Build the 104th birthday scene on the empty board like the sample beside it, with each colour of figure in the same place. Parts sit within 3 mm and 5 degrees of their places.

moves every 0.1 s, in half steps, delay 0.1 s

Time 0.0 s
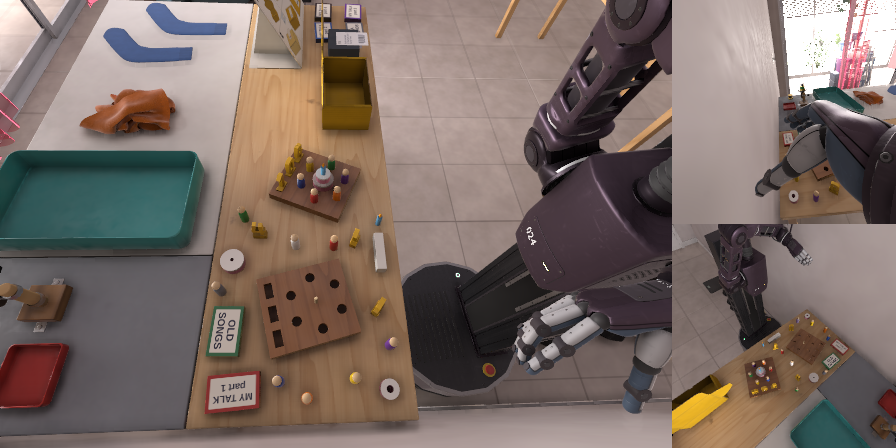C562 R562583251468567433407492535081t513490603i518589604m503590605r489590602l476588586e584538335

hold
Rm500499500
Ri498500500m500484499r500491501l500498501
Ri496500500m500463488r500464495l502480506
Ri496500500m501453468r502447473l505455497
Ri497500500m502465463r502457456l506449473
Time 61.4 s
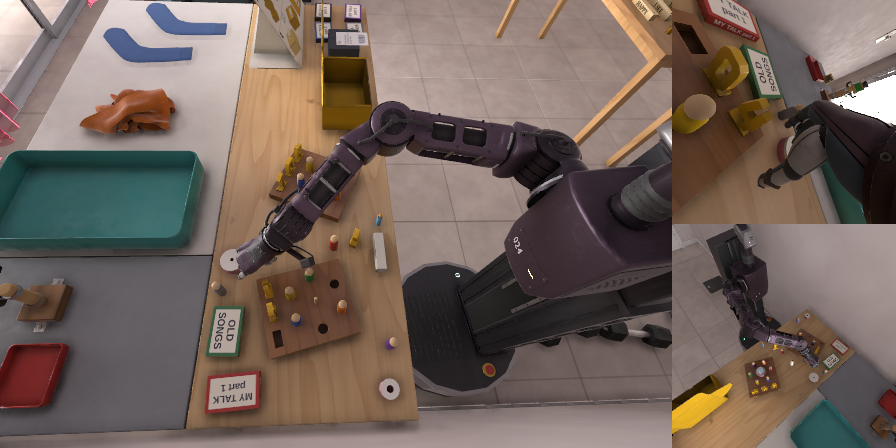C562 R460681315485597521418500443050t513497604i513582605m505537562r492534556l482532550e532617363

R469506512527458527500
R470508511525460529500
R475506510520466525500
R482504506512476519500
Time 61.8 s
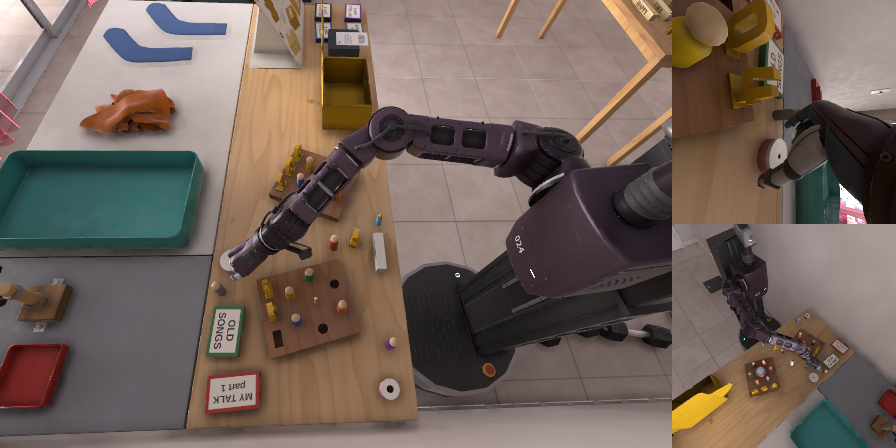C562 R452683319457585532440500420050t513497604i513582605m505537562r492534556l482532550e532619362

R491500505507484512500
R494500502506490508500
R498500501504494505500
R500500500
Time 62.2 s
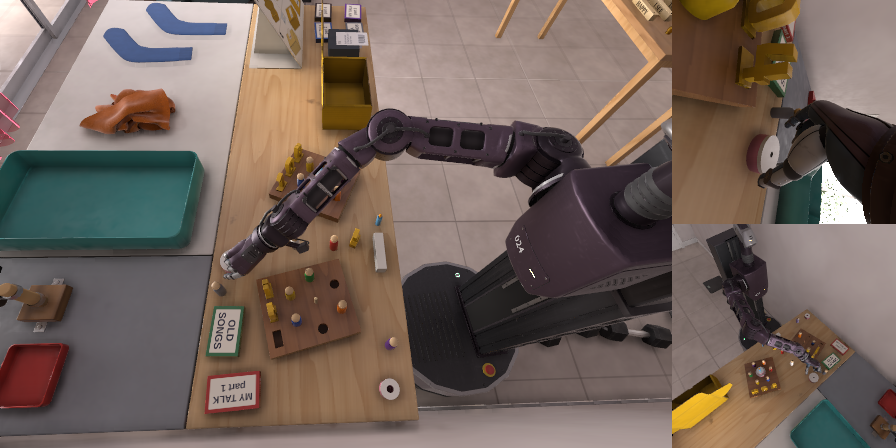C562 R449683319448579531449500414050t513497604i513582605m505537562r492534556l482532550e532620363

R502500499501498502500
hold
R502498499
hold
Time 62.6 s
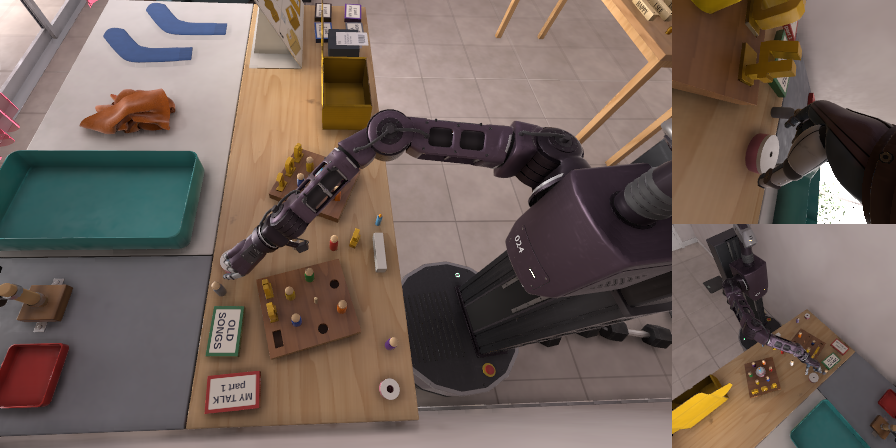C562 R449683320446578531451500413050t513497604i513582605m505537562r492534556l482532550e532621363

hold
R495510504
R486522508497500500500
R482530509
R481526508t500505500i500495500
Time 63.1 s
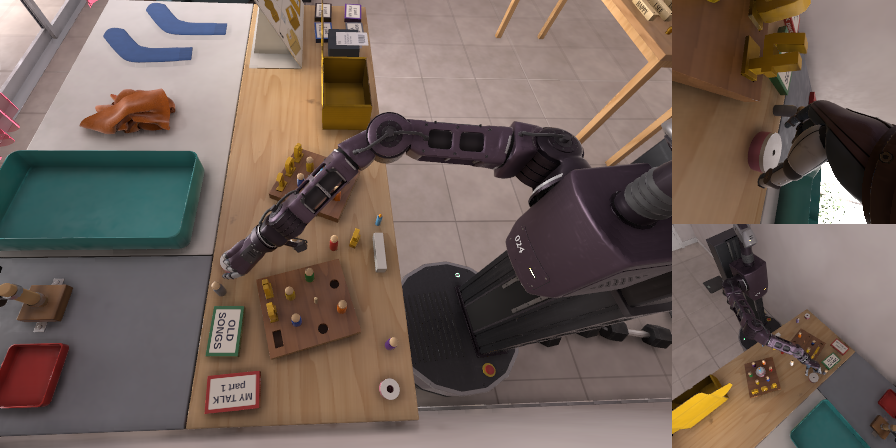C562 R448685321446579530451500413050t513497604i513582605m505537562r492534556l482532550e532622362

R486520508e499530486
R492512503t500505500
Rt500505500i500496500
R502500499t500505500i500496500
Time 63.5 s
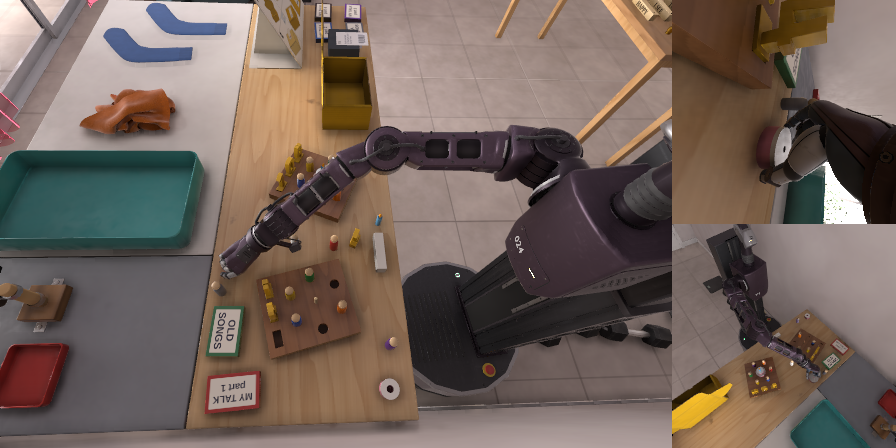C562 R444690322446579530451499413043t513502605i513577606m505537562r492534556l482532550e532628359

Ri500496500
Rt500504500i500496500
Rt500499500i500500499
Rt500505500i500495500r500500499
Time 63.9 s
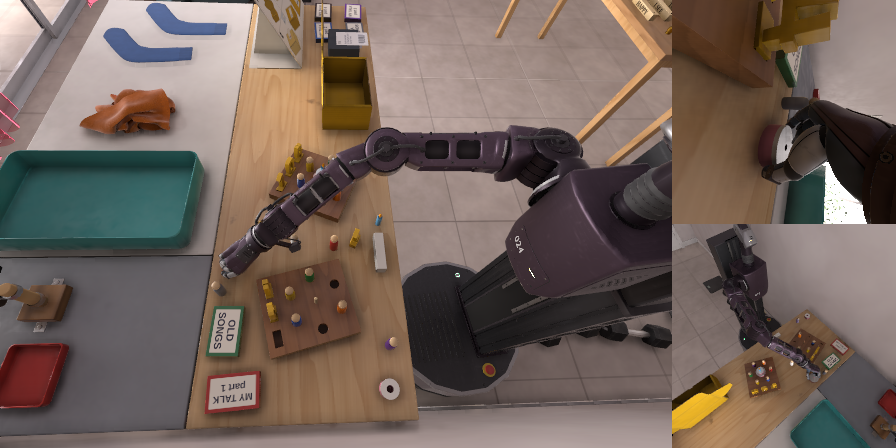C562 R444690322446579530451499413037t513506604i513574605m505537562r492534556l482532550e532628359

Rt500510500i500490500m500500497r500500497l500500498
Rt501514499i501487500l501500498
hold
Rt500515499i501485499m500500497r500500498l501501498
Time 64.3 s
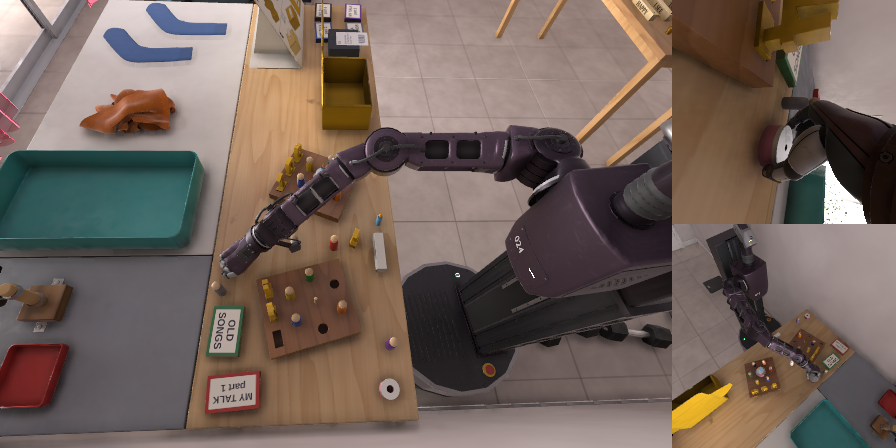C562 R444690322446579530451499413035t513507604i513572605m505537559r492534553l483532548e532628359

Rr500500498
R509488495t500514499m500500497r500500498l500500498
R521470488m500500497r500500498l500500498
R537448479
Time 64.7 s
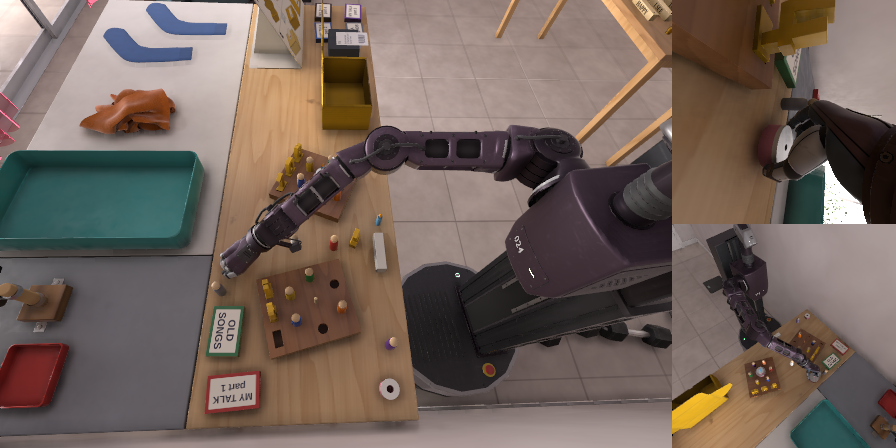C562 R445689322446579530451499413034t513508605i512572605m505537556r492534551l483533546e532627359

R552430469m500500498r500500498l500500498
R563420464
R570418463500498500500
R575424459502494499500m500501499r499501499l500501499
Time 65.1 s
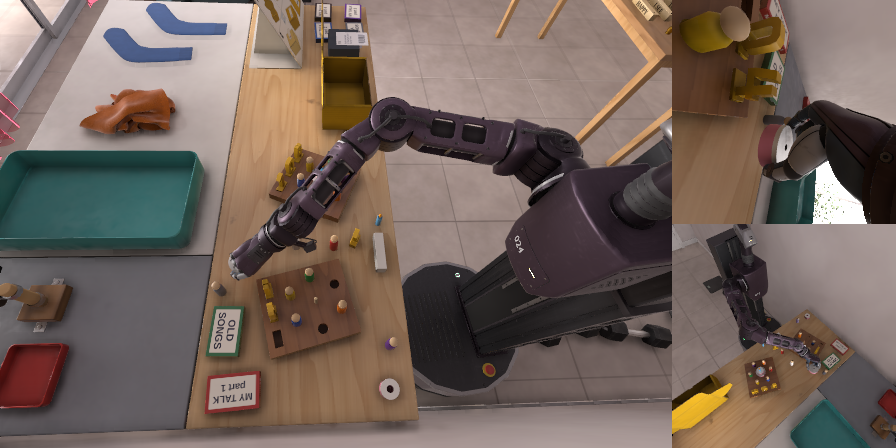C562 R457673315446579529451499413034t513508605i512572605m505537554r492533549l482533544e533615369

R579432458502492499500e513446523
R586444458502490499500e512454519
R595458456500488500500e512464519
R600480455500482500500r500501499l500501500
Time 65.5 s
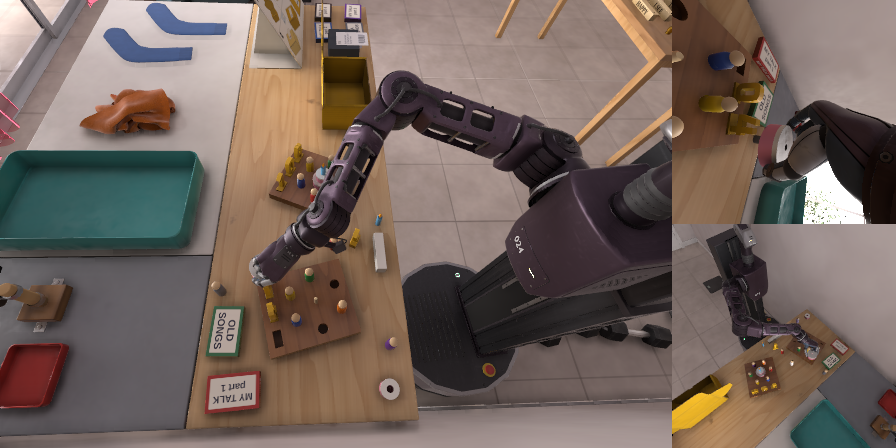C562 R474661307444578526457499410034t513508605i512572605m505538553r491534548l482534543e536606374

R601504457500478497500
R598524459500478497500
R590538463502478499500
R567542473500482500500
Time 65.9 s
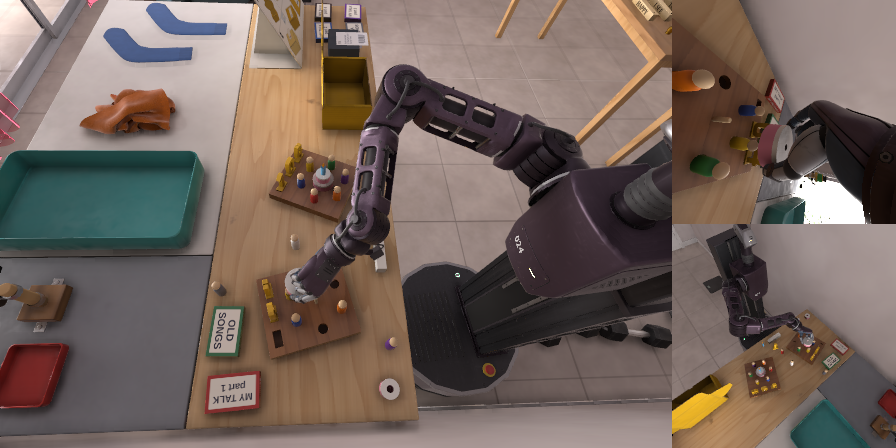C562 R491664300441579518469499405034t513508605i512572605m505538553r491535547l482535543e536606376

R538546483
R515540493
R503528498e497514492
R502516499
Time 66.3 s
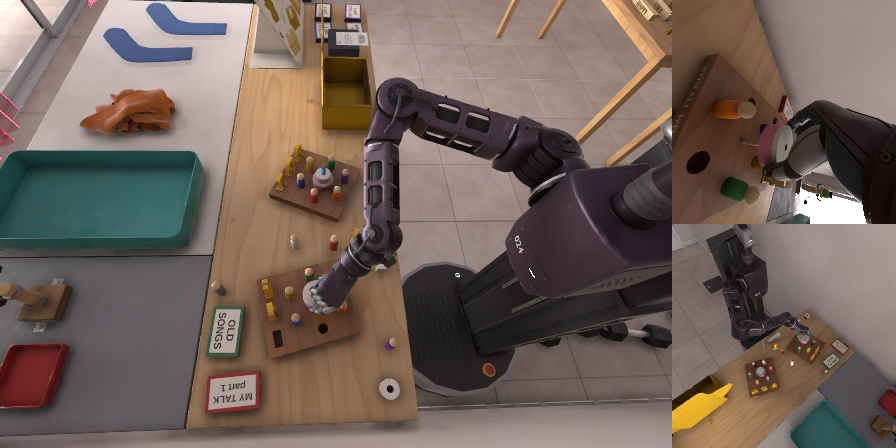C562 R497672297440579515475499403034t513508605i512572605m505538553r491535547l482535543e535613375

R502508499
R502506499
hold
hold
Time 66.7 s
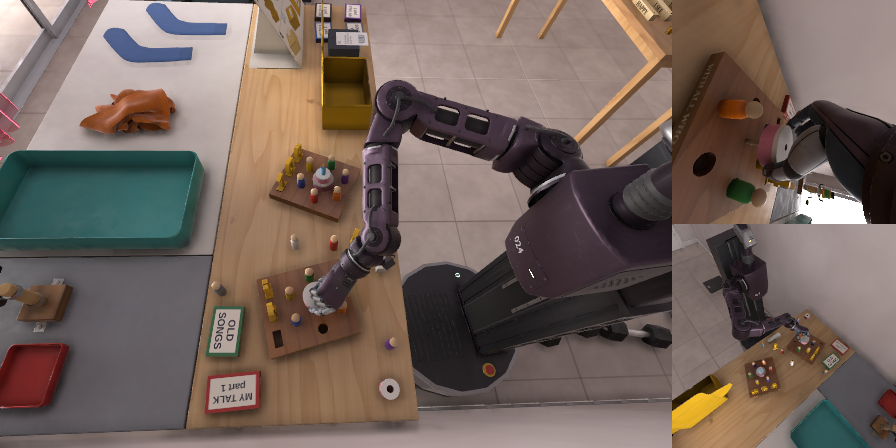C562 R497674297440579515475499403034t513508605i512572605m505538553r491535547l482535543e535614375

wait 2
R502502499
R502508499500500497500
R502512499
R502510499
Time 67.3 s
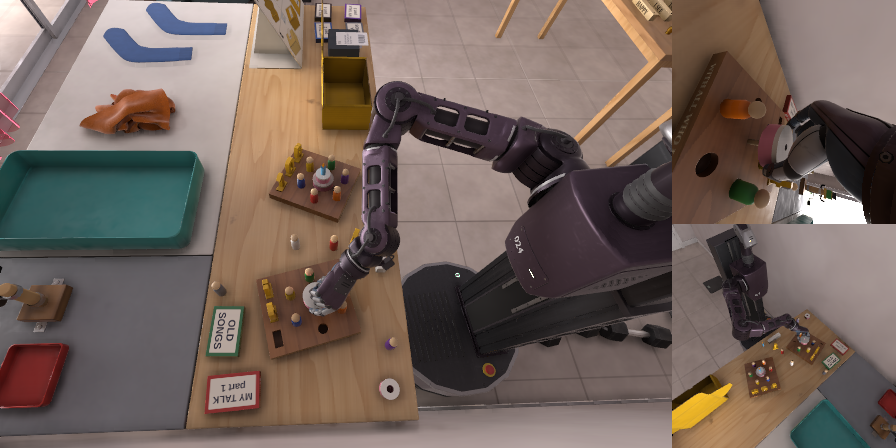C562 R497676297441580515475499403034t513508605i512572605m505538553r491535547l482535543e535615375

R502508499
R502508499
R502510499
R502510499
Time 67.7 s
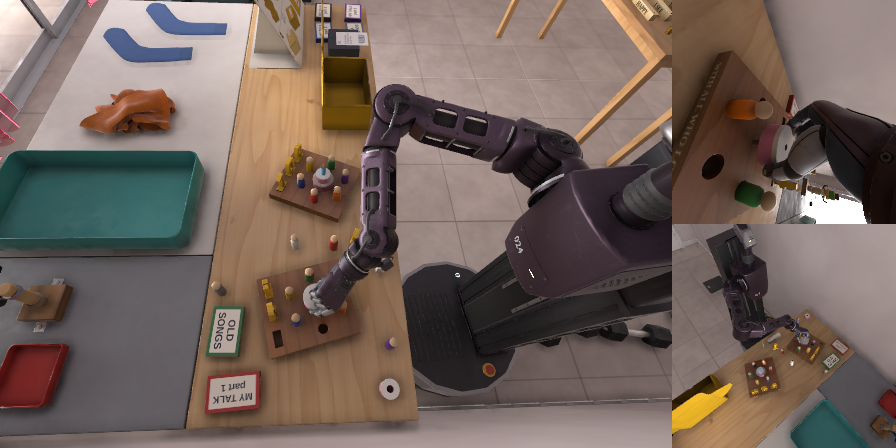C562 R497677297441580515475499403034t513508605i512572605m505538553r491535547l482535543e535616375

R502510499
R502510499
R503510498
R503508498
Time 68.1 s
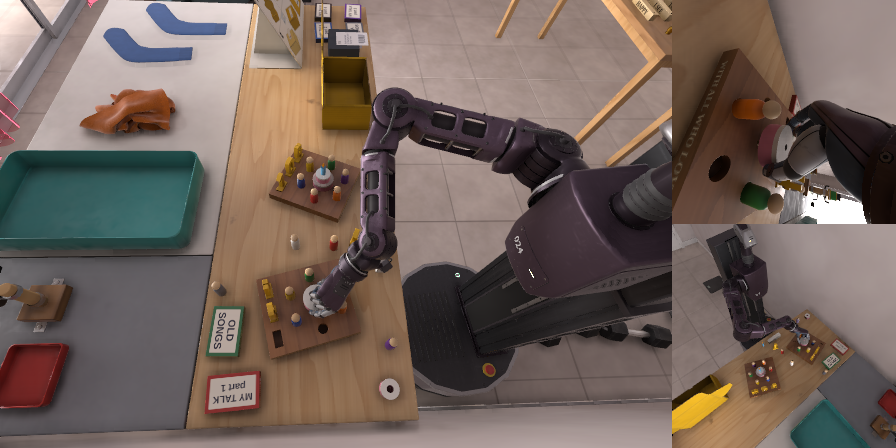C562 R497680297441580515475499403034t513508605i512572605m505538553r491535547l482535543e535618374

R502508499
R502510499
R502510499
R502510499
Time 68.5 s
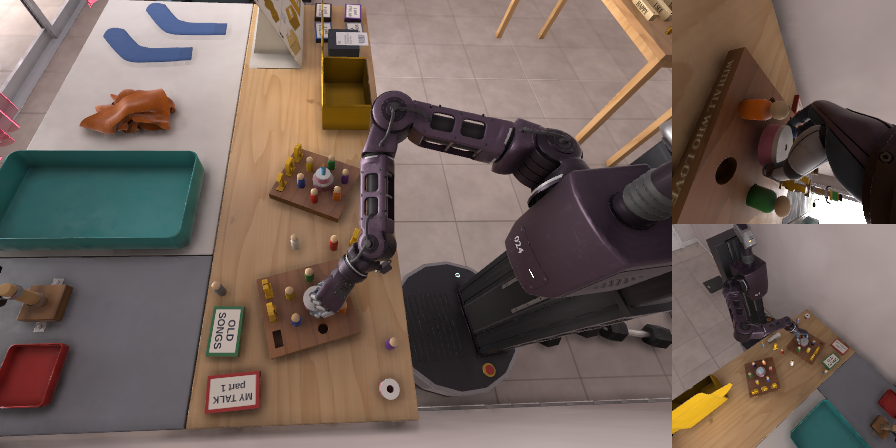C562 R497682297441579515475499403034t513508605i512572605m505538553r491535547l482535543e535620374

R502508499
R503508498
hold
R502502499
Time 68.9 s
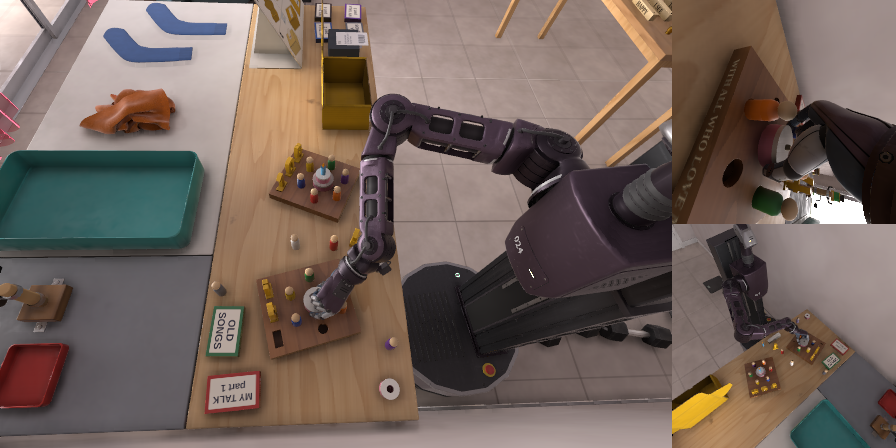C562 R497684297441580515475499403034t513508605i512572605m505538553r491535547l482535543e535621374

hold
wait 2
R502500499t500507500i501492500
Rt501500500i500499500
Rt500498500i500502500
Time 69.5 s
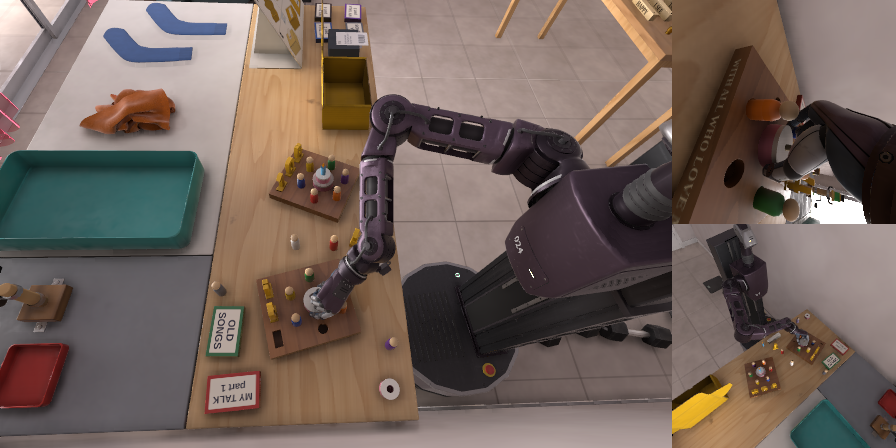C562 R497684297441580515475499403035t513508605i512572605m505538553r491535547l482535543e535622374

Rt500496500i500504500
Rt500493500i500507500m500499502r500500501l500500501
R503494498i500505500m500499506l500499503
R515482496m500498506r500499505
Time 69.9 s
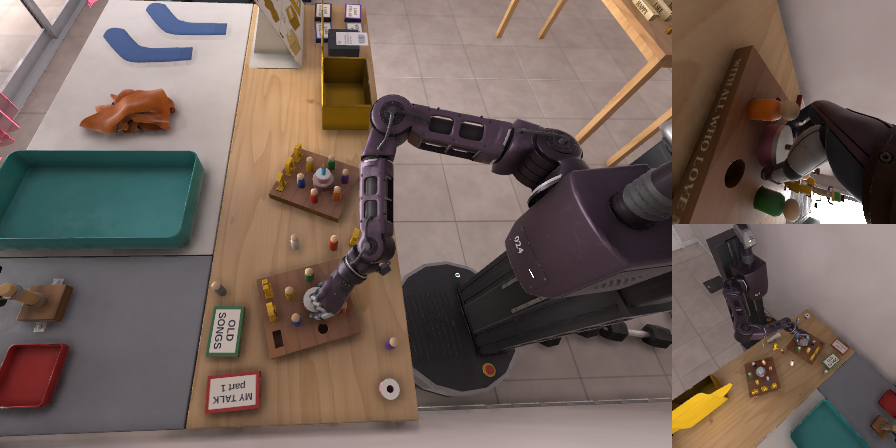C562 R497684297441580515475499403042t513503605i512577605m505538553r491535548l482535543e535622374

R527466492500502500500t499506500i500494500m500500507r500499507l501498506
R537458486497510490500t499511500i500488500r500499506
R542458480493520478500t499511500i500489500
R540466479488530469500t500510500i500490500e494470477
